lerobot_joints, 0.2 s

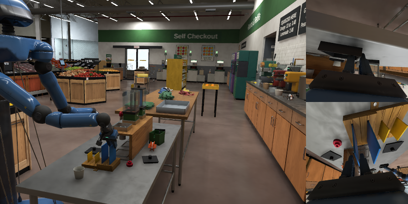R joints -14 44 49 33 -85 -76, 662 50 136, 1 55 -83, -100 1 0, 19. L joints 77 21 61 50 -72 -86, 357 684 24, 76 4 -65, -5 100 1, 18. Torso joints 633. Base. Camera 1185 -1152 634, -23 96 -18, 97 24 3
{"right_j1.pos": -13.8, "right_j2.pos": 44.0, "right_j3.pos": 49.1, "right_j4.pos": 32.6, "right_j5.pos": -84.6, "right_j6.pos": -76.4, "right_grip.pos": 21, "left_j1.pos": 76.8, "left_j2.pos": 20.9, "left_j3.pos": 61.0, "left_j4.pos": 50.1, "left_j5.pos": -72.5, "left_j6.pos": -86.2, "left_grip.pos": 19, "t1.pos": 632.7, "forward.pos": 0.0, "left.pos": 0.0, "turn_left.pos": 0.0}

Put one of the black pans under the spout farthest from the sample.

{"right_j1.pos": -13.8, "right_j2.pos": 44.0, "right_j3.pos": 49.2, "right_j4.pos": 32.6, "right_j5.pos": -84.6, "right_j6.pos": -76.3, "right_grip.pos": 0, "left_j1.pos": 76.9, "left_j2.pos": 20.8, "left_j3.pos": 61.1, "left_j4.pos": 50.1, "left_j5.pos": -72.5, "left_j6.pos": -86.2, "left_grip.pos": 0, "t1.pos": 632.7, "forward.pos": 0.0, "left.pos": 0.1, "turn_left.pos": 0.0}
